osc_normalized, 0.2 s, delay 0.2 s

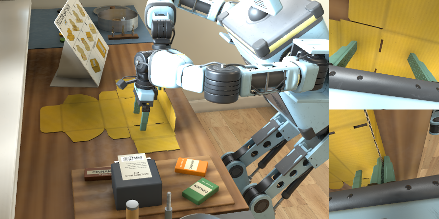R 461 -80 69, 6 28 -96, -100 6 -5, 2. L 574 53 25, 14 0 -99, -6 -100 -1, 110. Base. Camera 899 1408 823, -25 -84 -48, -96 28 2

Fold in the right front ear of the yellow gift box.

[0.003, 0.000, -0.002, 0.002, -0.003, 0.007, 0.46, 0.000, 0.000, -0.043, 0.000, 0.000, 0.000, -1.00, 0.000, 0.000, 0.000]
